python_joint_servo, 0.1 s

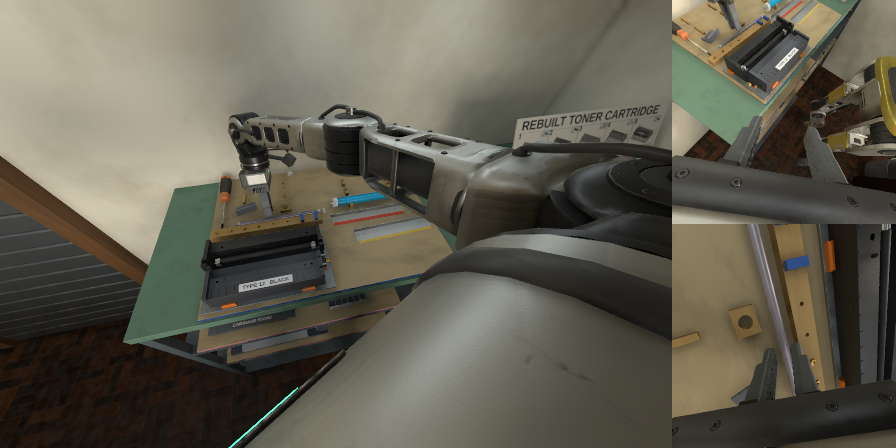R joints 74 11 -83 30 -87 92 -46, 543 -153 44, -30 14 -94, -85 40 34, 18. L joints 77 87 -77 119 -50 68 113, 340 237 234, 0 -71 -70, -100 1 0, 50. Torso joints 471. Base. Head -38 51. Camera 100 -46 498, 50 -38 -78, -61 -79 0
right.servo_j([1.287, 0.189, -1.456, 0.528, -1.526, 1.608, -0.807])
right.gripper.move(0.018)
left.servo_j([1.341, 1.519, -1.348, 2.075, -0.876, 1.190, 1.974])
left.gripper.move(0.050)
torso.move(0.471)
base.move(0.000, 0.000, 0.000)
head.move(-0.656, 0.894)

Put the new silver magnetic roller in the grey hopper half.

right.servo_j([1.281, 0.196, -1.457, 0.537, -1.527, 1.602, -0.805])
